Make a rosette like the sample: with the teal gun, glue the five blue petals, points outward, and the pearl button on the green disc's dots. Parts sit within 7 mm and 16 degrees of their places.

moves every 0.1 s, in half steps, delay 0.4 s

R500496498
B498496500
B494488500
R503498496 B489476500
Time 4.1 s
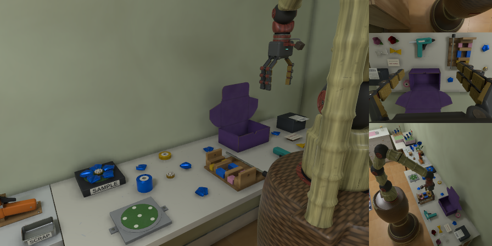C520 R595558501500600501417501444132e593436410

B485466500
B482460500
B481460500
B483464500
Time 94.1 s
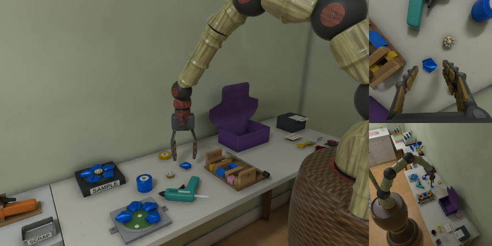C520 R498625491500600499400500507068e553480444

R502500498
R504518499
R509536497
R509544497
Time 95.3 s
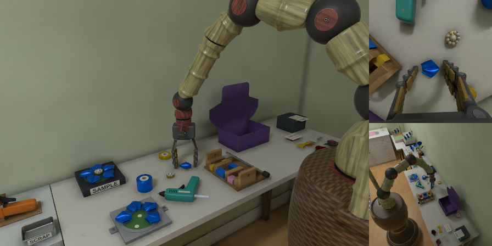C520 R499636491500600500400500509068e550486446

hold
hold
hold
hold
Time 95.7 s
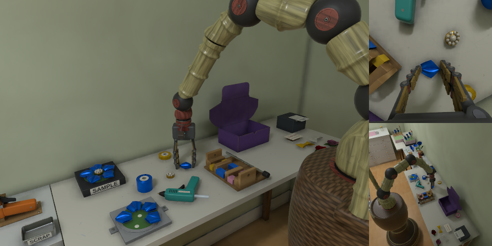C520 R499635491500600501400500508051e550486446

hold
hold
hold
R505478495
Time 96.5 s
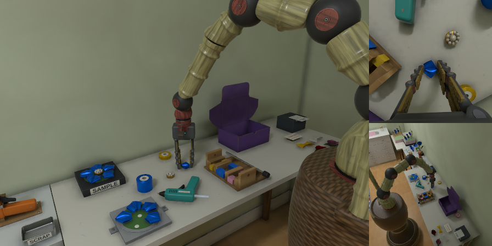C520 R499635491501600500400501509038e550486446

R494462364498438500500
R482474360498436500500
R470482362498436500500
R460488365498436500500
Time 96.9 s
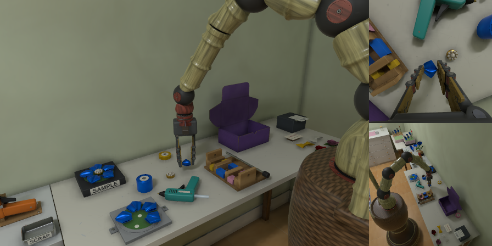C520 R500625475500600501401500483038e553474434

R451492365498436500500
R443498368498436500500
R434500371498436500500
R425504378498436500500
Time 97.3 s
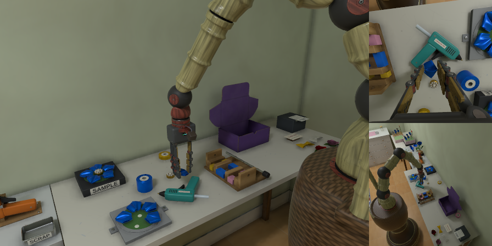C520 R493621444500600501421501438038e551468419

R418506383496436499500
R413508394496438501500
R413508406498444502500
R432506429498456502500
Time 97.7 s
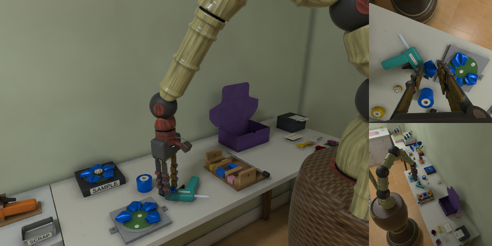C520 R481621421500600501451501413038e543470405

R451502452498470502500
R477500478498484502500
R493498493
hold
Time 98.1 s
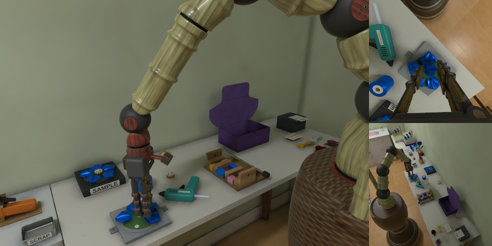C520 R465624402501600501487501401038e535477394

hold
hold
R500516498
R499534496
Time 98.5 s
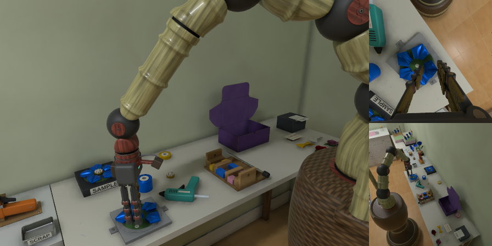C520 R461624400501600500494500400038e533478393

R501540496
R502530498500500502518
R504514499
hold
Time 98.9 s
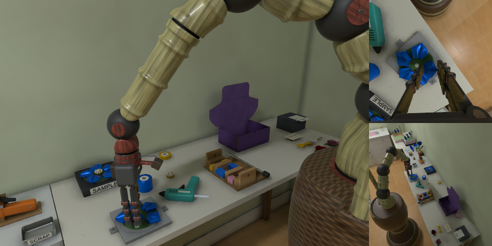C520 R461627399501600500494500400038e531481393

Re484508498
hold
hold
hold
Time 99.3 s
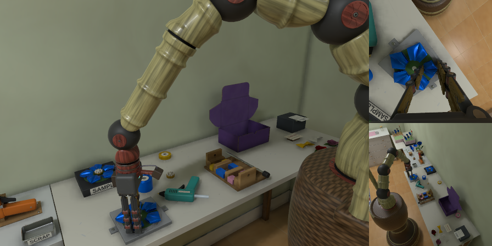C520 R461632399500600500494500400041e530483393

R502496500
hold
hold
R504478503
R509458507500496500540
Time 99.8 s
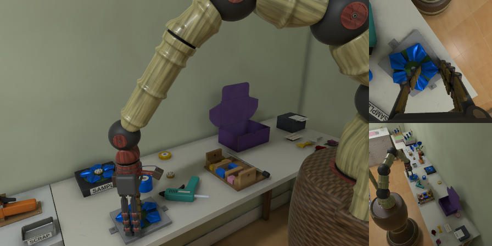C520 R461632399500600500494500400056e529483393

R530444531500486500540
R556448559500474500540
R577462582500464500540
R583476593500458500540
R589494596500456498536
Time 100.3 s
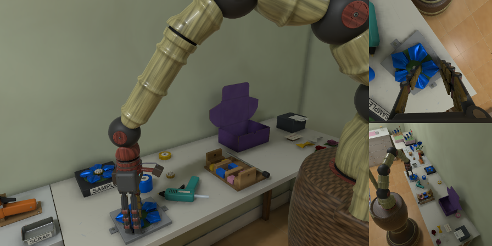C520 R462627400500600500496500400056e533478394

R587502594500458498500
R582514587500460498500
R573520578500464500500
R558520559502472500500
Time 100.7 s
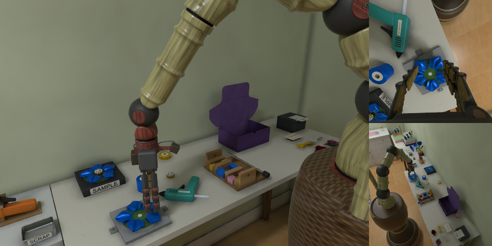C520 R476621417499600500521500402077e542470404

R540516540502482500500
R519508519502490498500
hold
hold
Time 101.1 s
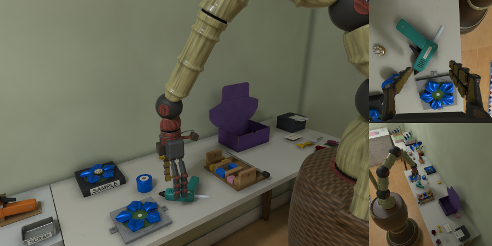C520 R492624434499600499546499411101e548469414

hold
hold
R504518499500502500500
R504538499500504500474
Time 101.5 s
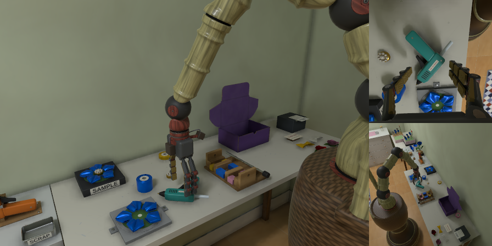C520 R495626437500600500552500414101e548470415

R507546497500504500500
R502536498
R504520499
hold
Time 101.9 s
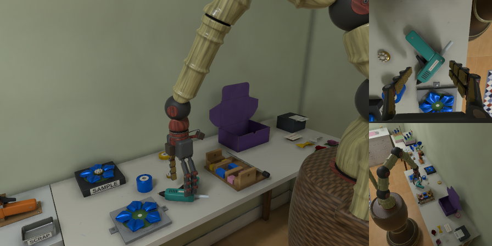C520 R495629437501600500551500414101e546472416

hold
hold
hold
hold
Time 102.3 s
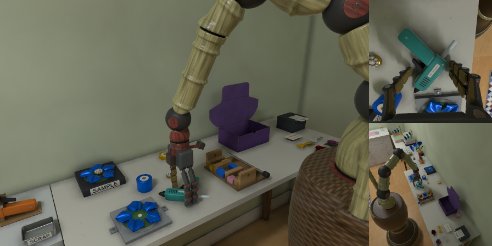C520 R495636437500600500550500413097e544476417

hold
hold
R502482498
R499464496500496498500
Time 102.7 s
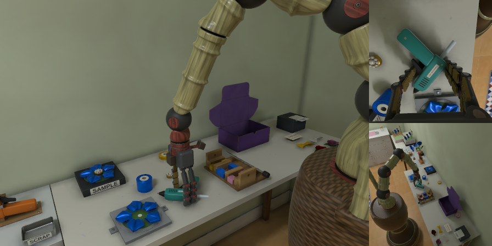C520 R496635437500600500550500413079e544476417

R490442484499484490500
R478432468499468480500
R463436450500452470500
R450446440503444464500
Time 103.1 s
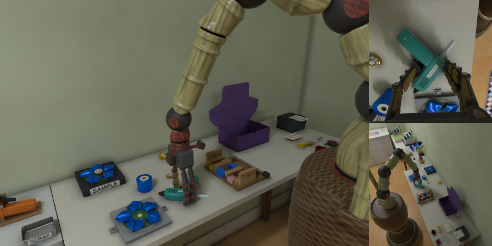C520 R495634437500600500550500413079e545474416

R447460437505446466500
R452470442506454471500
R467488461505468481500
R483504477503482490500
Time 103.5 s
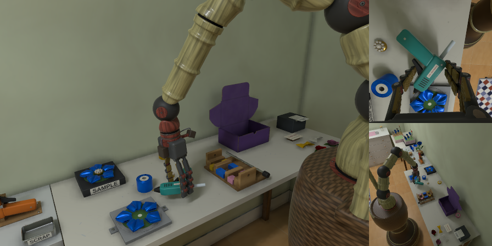C520 R490622430515599502569491428079e540473408

hold
hold
R502496500
R502496498502500500500
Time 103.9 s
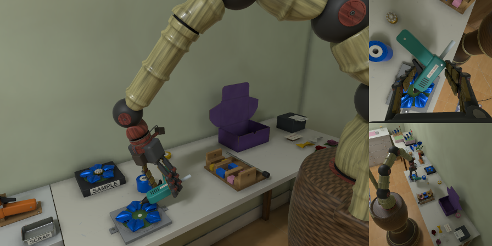C520 R481619420532594512583479449079e532479400

hold
hold
R505506505500500500490
R507516507
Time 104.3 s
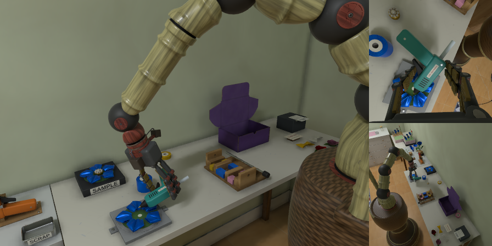C520 R480620420531594513584479450079e531480399

R507514507
hold
hold
hold
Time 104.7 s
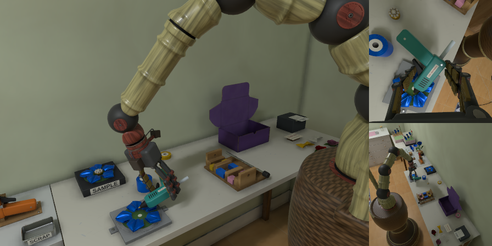C520 R481622420532594513584479450079e531481400

hold
R502496498500500500493
R502496500500500500504
hold
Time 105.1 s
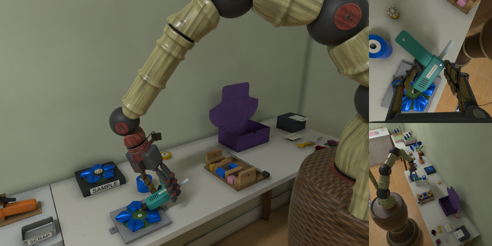C520 R481623421532594513584479450075e530481400

hold
hold
R502494498502500500509
hold
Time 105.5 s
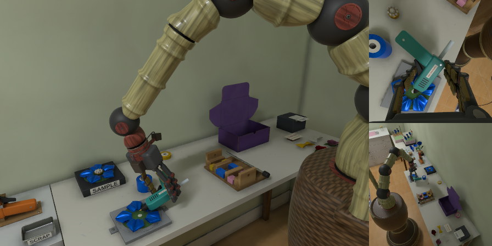C520 R481623421532594513584478450075e530481400

hold
hold
R506480501500502502500
R509470505497506504500
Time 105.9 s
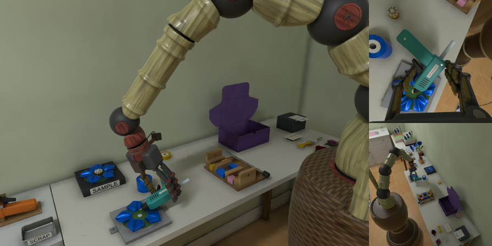C520 R481623421532594514584479450079e530481400

R523482522496520514500
R540512540493538523500
R554536557493552533500
R558540561494558538500
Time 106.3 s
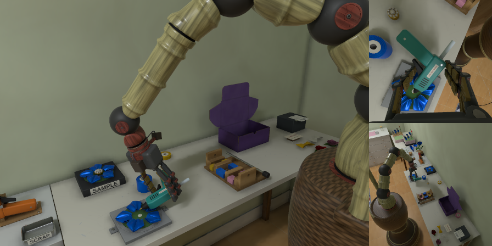C520 R481620421531594513584480449079e532479400

R553540554499554534500
R542536543502544529500
R525534524504524517500
R511530510503510507521
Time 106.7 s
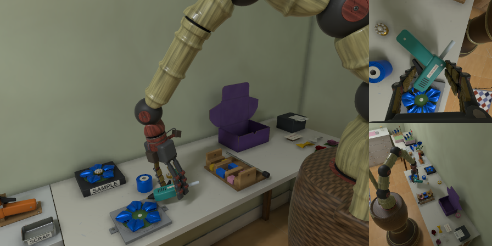C520 R490626431513599501566492426079e541474411

R504520501
R502508500
R502498500500498500500
hold
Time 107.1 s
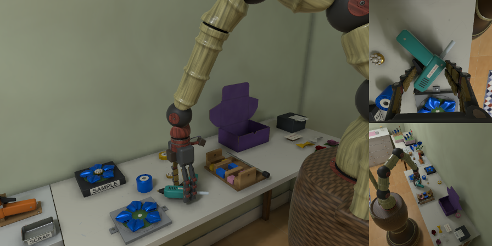C520 R496634437499600500550500414079e545474416

hold
hold
hold
hold
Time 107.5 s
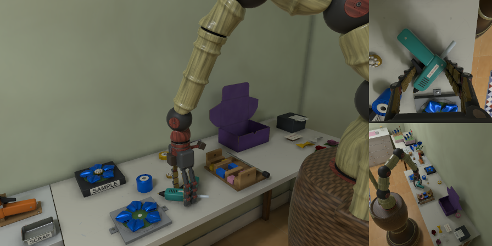C520 R496635437500600500551500414089e544475417

hold
R502474500
R499452506500500500460
R489430535500498500460
R480430566500496500460
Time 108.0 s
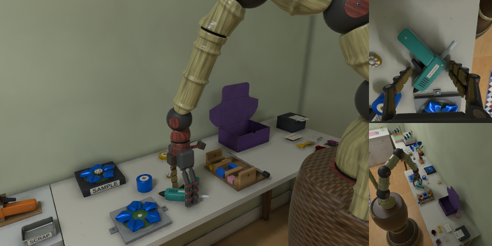C520 R496635437500600500551500414100e544476417

R465446600500494500500
R456474617500494500500
R456502619500494500460
R461514610502494500465
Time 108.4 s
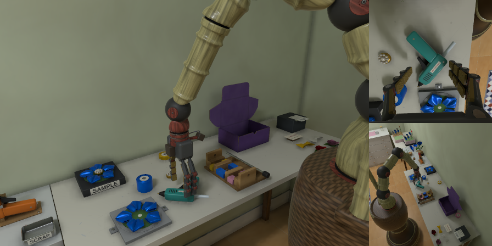C520 R493623445500600500552500415097e549470418

R474518581
R484514552502496500500
R492508523502498502500
R499502508
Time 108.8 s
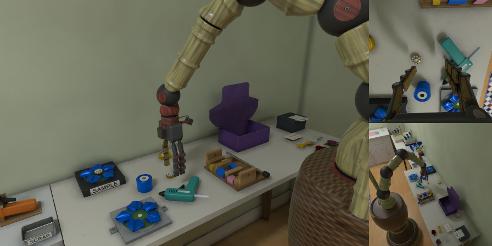C520 R484623469501600499556499417065e546477430

hold
hold
hold
hold
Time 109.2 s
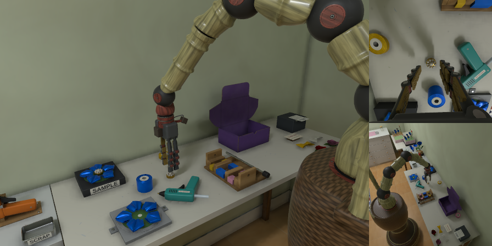C520 R482625473500600500557500418052e544481434

hold
R506512499
R509528497
R510536498
R504530499
R502516500
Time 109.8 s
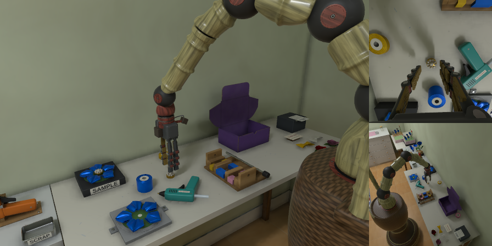C520 R482626474500600500557500418052e544481434

R502506500
hold
R504498499500500500477
hold
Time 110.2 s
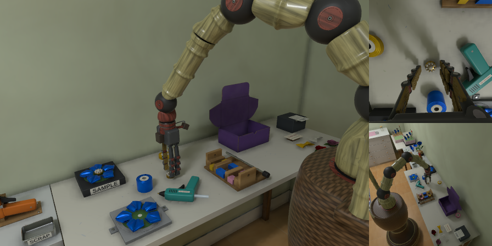C520 R483633473500600500557500418052e542485435

hold
hold
hold
hold
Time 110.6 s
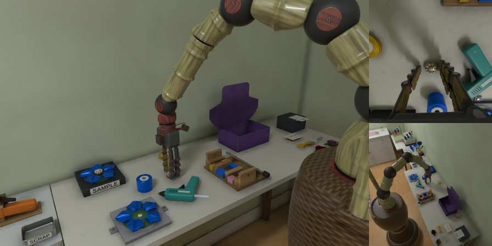C520 R483633473500600500557500418052e542486435

hold
hold
hold
hold
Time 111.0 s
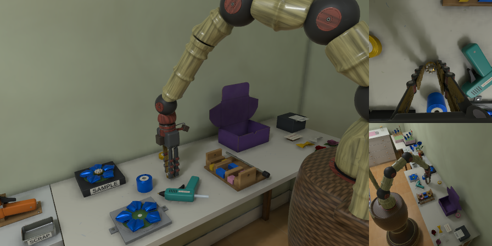C520 R483633473500600500557500418033e542486435

R503474496
R506454487500498500500
R517442452500488500500
R529450411500478500500
R524460380500470500500
R508470368500468500500
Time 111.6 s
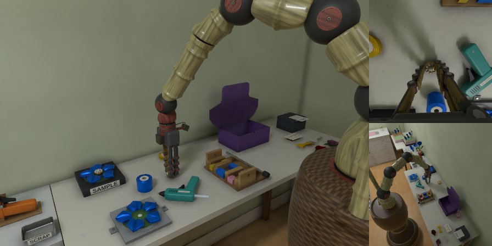C520 R483630473500600500557500418032e543483434

R486482364498466498500
R467492368498466498500
R448498375498466500500
R433500383498468502500
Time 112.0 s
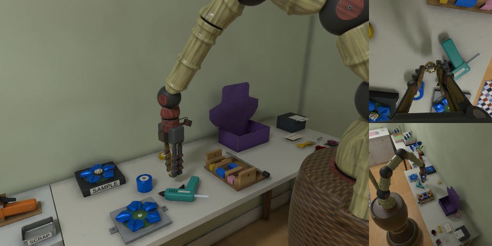C520 R487622451499600501571501429032e547472421

R421500395498468502500
R418500413498470500500
R431502437498478500500
R449502462498486502500
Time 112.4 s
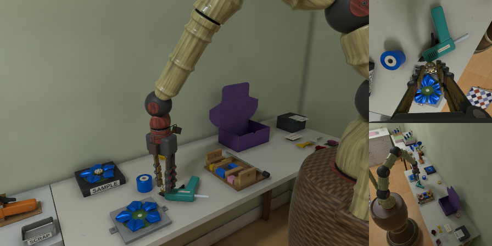C520 R475621423500600501586500450032e542472407

R476500482
R493496495
hold
hold
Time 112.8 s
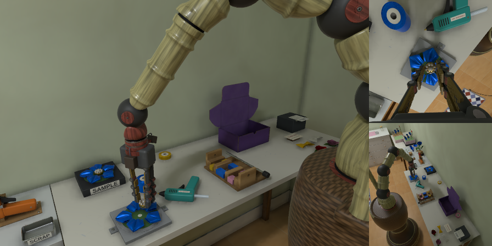C520 R463622412501600501592499462032e535477400

R502498500500498500500
hold
R502496498
R502504498
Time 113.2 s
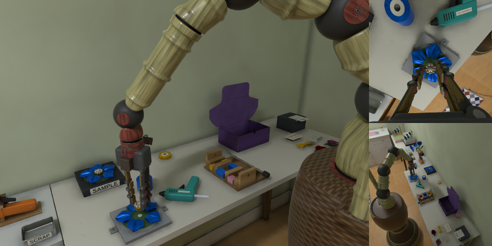C520 R462622412500600500593500463032e534477400

R502522500
R504536501
R504534501
R504520499500500500510
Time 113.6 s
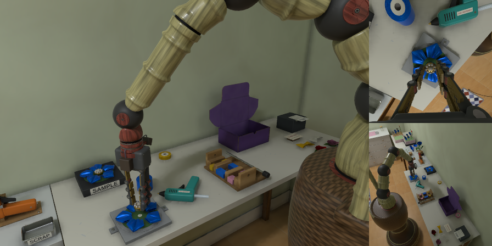C520 R462622411500600500593500463032e534478399

R502506498500500500506
hold
R502496500
Re490502501
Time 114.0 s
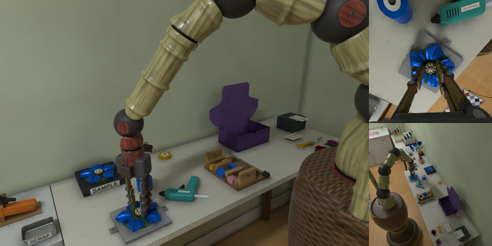C520 R462629412501600500593500463032e531482400

hold
hold
hold
hold
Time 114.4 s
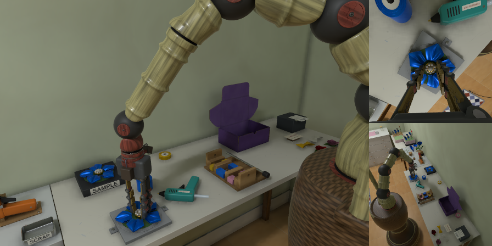C520 R462630412500600500593500463039e531482400

hold
R506476501500502502540
R513456508500506502540
R542448531500522500540
R575460556500540500540
R600478576500554500540
R605490582500558500540
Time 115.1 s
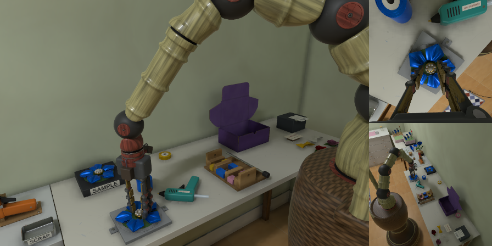C520 R462628412500600500593500463039e533479400

R604508578500556498540
R591520568502552498536
R571524551502540498500
R548520533502526498500
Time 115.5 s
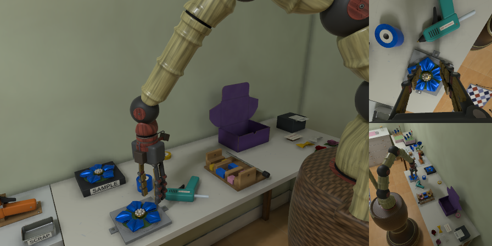C520 R477621423499600500579500438060e543470408

R526510516500514498500
hold
R502496500
hold
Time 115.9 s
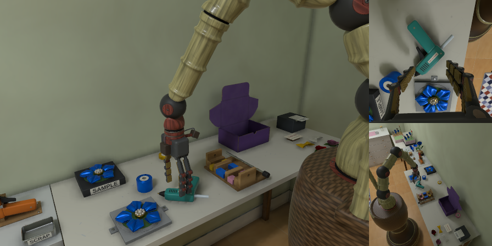C520 R494626437499600500553500415099e548469415

hold
R502516500500502500500
R504536501500502500474
R504546499500502500500
